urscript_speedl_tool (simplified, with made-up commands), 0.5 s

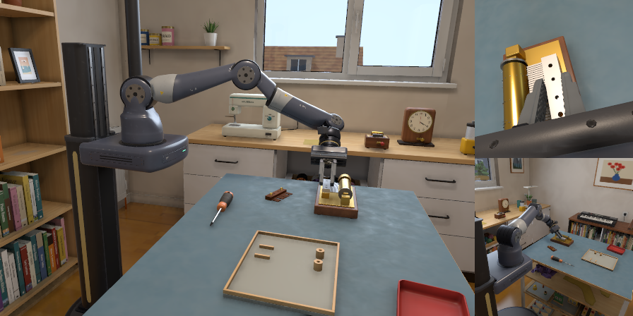R 281 350 1066, -19 65 -74, -97 1 26, 21. Base. Camera 422, 0 26 97, 100 -2 0

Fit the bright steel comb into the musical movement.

speedl(in_tool([-0.001, 0.000, 0.002, 0.00, -0.01, 0.00]), a=5)
rq_move(183)
set_base([0.000, 0.000, 0.000])
